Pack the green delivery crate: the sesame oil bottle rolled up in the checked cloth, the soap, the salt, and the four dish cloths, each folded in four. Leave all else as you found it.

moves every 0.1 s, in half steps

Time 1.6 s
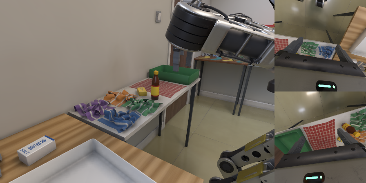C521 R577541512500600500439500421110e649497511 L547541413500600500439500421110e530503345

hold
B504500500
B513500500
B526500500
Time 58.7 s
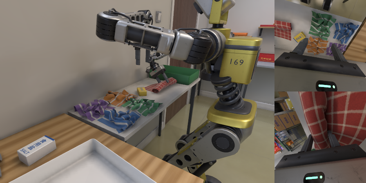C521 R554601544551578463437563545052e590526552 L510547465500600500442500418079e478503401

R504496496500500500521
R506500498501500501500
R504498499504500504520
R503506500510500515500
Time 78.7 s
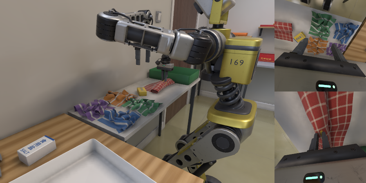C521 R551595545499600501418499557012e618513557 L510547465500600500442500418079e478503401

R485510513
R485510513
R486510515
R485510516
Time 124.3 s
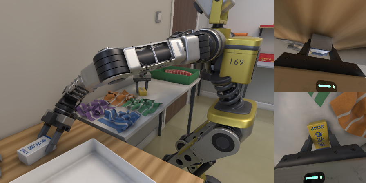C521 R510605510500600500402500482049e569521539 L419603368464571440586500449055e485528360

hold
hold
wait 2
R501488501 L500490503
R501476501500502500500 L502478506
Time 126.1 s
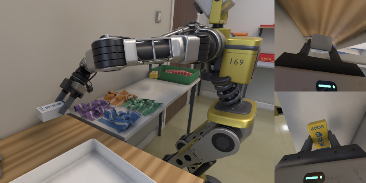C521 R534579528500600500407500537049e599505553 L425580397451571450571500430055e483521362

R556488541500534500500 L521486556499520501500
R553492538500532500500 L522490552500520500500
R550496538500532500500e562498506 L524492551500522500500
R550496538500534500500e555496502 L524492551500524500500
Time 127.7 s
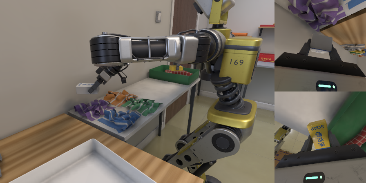C521 R577576561500600500487500599049e648514551 L447575442429571502497500400055e480520371

R541500534500530500500 L535498554500530500500
R539500532500528500500 L538498555500530500500
R536498532501526499500 L538498555500530500500e492494521
R535498530501524499500 L541498558500530500500e492494524
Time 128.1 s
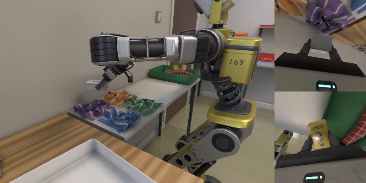C521 R584576567500600500506500600049e654517548 L454575452431571516477500403055e478519375

R535500530500524500500 L543498558501530501500e493498528
R535504530500524500500 L548502559501532501500e494496529
R535504530500524500500 L553502560500534500500e494498532
R535506530500524500500 L557502561500534500500
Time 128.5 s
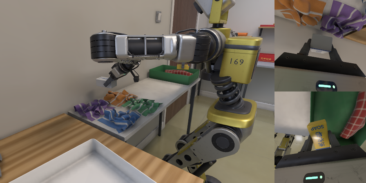C521 R592576575500600500526500597049e659519545 L465575467438571533453500412055e477519382

R535510530500524500500 L560504562500534500500
R534514529500524500500 L562504563500536500500
R532516527501524499500 L564506563500536500500
R531516529501522499500 L567506561500536500500
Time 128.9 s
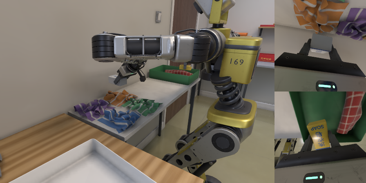C521 R599579580500600500541500591049e661521543 L477576478447571546434500425055e476520391

R528516526500520500500 L567508558503536500500
R524518521500516500500 L566508556503536500500
R520520517500514500500 L566508553500534500500e503498548
R518520514500512500500 L565506552500532500500
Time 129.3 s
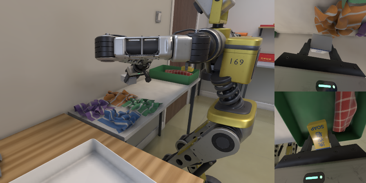C521 R605583586500600500554500584049e663522542 L493578492463571560415500448055e476521400

R513520512 L562504549500530500500
R509522508500504500500 L560506543500528500500
R505526503 L560506540500528500500
R504530502 L559508536501526499500
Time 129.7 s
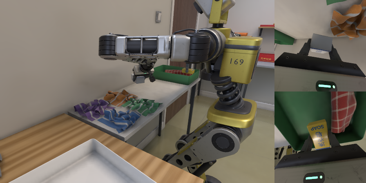C521 R607589587500600500558500582049e663522542 L506580502477571566406500467055e477521410

R503532500 L559508533503526500500
R503536500 L559508530501526501500
R503540500 L561508526500524500500
R501542501 L558508523500524500500
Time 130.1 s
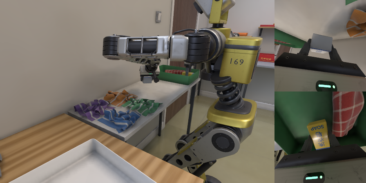C521 R608597588500600500558500582049e661521543 L519582509490571570401500485055e480523418

R501536501 L547506517500520500500
R500524500 L533504510500514500500
R501512499 L518500505
hold
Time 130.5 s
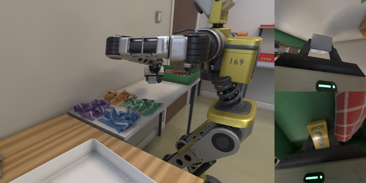C521 R608603588500600500558500582049e660521545 L526583512497571570400500496055e481523422

L500498500501500499500
hold
hold
hold
R500500500
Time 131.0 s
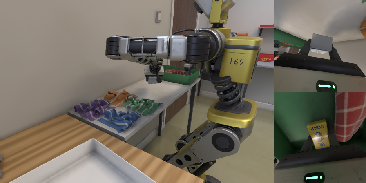C521 R608603588500600500557500582049e660521544 L526583512498571570400500496055e481523422

R500504500
hold
R500504500
R500504500
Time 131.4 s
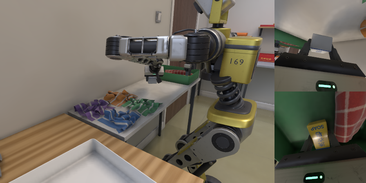C521 R608604588500600500558500582049e659521545 L526583512498571570400500496055e481523422

R500504500
R500498500
hold
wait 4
R499500499500500500510
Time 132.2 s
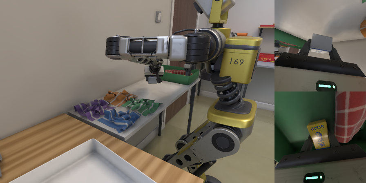C521 R608604588500600500558500582049e659521545 L526583512498571570400500496055e481523422

hold
R497500497
hold
hold
hold
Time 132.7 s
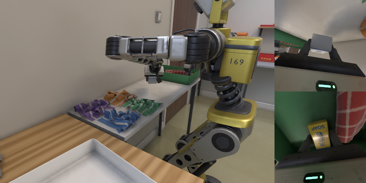C521 R608604588500600500558500582059e659521545 L526583512498571570400500496055e481523422

R500490500
R500478500
R499466499
R499458499
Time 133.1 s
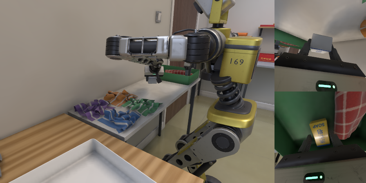C521 R608598587500600500557500582059e660521544 L526583512498571570400500496055e481523422

R497452500
R496450498500498500500
R485446492500492500500
R474442486500484500503
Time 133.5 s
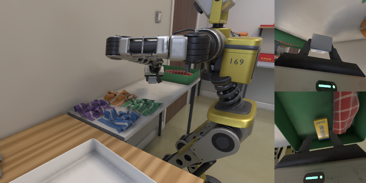C521 R605587586500600500554500584059e662521543 L526583512498571570400500496055e481523422

R457440476500474500500
R448440469500468500505
R443444465499464499500
R443452465499462499500
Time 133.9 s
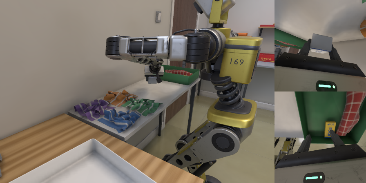C521 R594575580500600500532500595064e659519545 L526583512498571570400500496055e481523422

R445466468500464500500
R453478472500468500503
R457484476499470501500
R456486478500470503500
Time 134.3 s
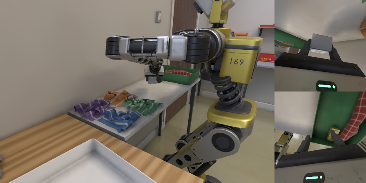C521 R585570575500600500512500599067e653516549 L526583512498571570400500496055e481523422

R456486478500470503500
R457486479498470504500
R457486482498470504500
R458488483498470504504
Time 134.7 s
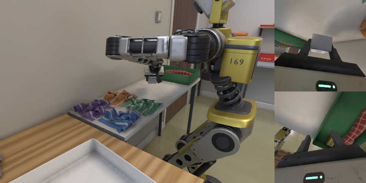C521 R575567570497600499486500599067e647514551 L526583512498571570400500496055e481523422

R460490482498470504500
R460490482498470507503
R460490482498468507500
R460490482497468505500
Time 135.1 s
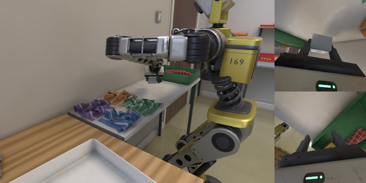C521 R566565566494600497463501593072e641512553 L526583512498571570400500496055e481523422

R461492481497468505500
R461492481498470507503
R462492478498470507500e473488506
R463492479497468505500e470486505
